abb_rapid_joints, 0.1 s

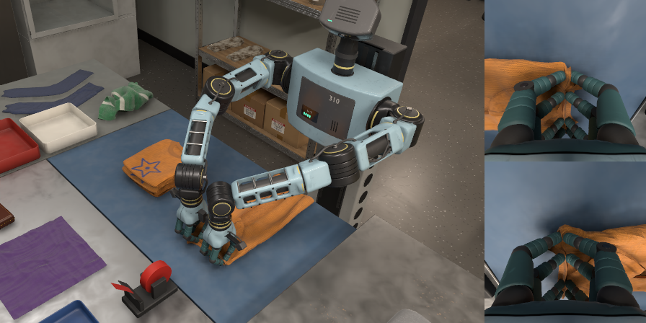R joints 91 4 -114 47 -69 75 38, 580 -62 15, -6 2 -100, -100 0 6, 0, tips 19 -11 128, 19 5 126, -19 8 128, -19 -8 128. L joints 91 0 -117 42 -65 75 37, 581 45 16, -6 -3 -100, 100 0 -6, 1, tips 18 11 129, 19 -6 128, -19 -8 128, -19 8 128. Torso joints 636. Base. Camera 1194 650 994, -59 -53 -60, -70 71 7
T_ROB_R: MoveAbsJ [90.8,4.5,-114.3,46.6,-69.1,74.8,38.5], vmax, fine, tool0;
T_ROB_R: g_MoveTo 0.0;
T_ROB_R: Set_thumb [18.7,-11.0,128.0];
T_ROB_R: Set_index [18.6,4.8,126.0];
T_ROB_R: Set_middle [-18.6,8.0,127.7];
T_ROB_R: Set_ring [-18.6,-7.9,127.9];
T_ROB_L: MoveAbsJ [91.0,0.4,-116.9,42.3,-65.4,74.5,37.3], vmax, fine, tool0;
T_ROB_L: g_MoveTo 1.5;
T_ROB_L: Set_thumb [18.4,11.2,128.5];
T_ROB_L: Set_index [18.6,-6.4,127.5];
T_ROB_L: Set_middle [-18.6,-8.3,127.9];
T_ROB_L: Set_ring [-18.6,7.6,128.0];
Set_torso [636.3];
Set_base [0.0,0.0,0.0];

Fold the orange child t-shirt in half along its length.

T_ROB_R: MoveAbsJ [91.0,5.2,-114.4,48.0,-69.2,74.5,39.1], vmax, fine, tool0;
T_ROB_R: Set_thumb [18.7,3.1,121.9];
T_ROB_R: Set_index [18.6,-13.2,115.9];
T_ROB_R: Set_middle [-18.6,-14.1,115.5];
T_ROB_R: Set_ring [-18.6,13.9,114.7];
T_ROB_L: MoveAbsJ [91.1,0.8,-117.0,43.2,-65.5,74.2,37.8], vmax, fine, tool0;
T_ROB_L: g_MoveTo 0.0;
T_ROB_L: Set_thumb [18.4,1.3,124.5];
T_ROB_L: Set_index [18.6,7.6,120.5];
T_ROB_L: Set_middle [-18.6,5.9,120.7];
T_ROB_L: Set_ring [-18.6,-7.1,120.8];
Set_base [-0.1,0.0,0.0];
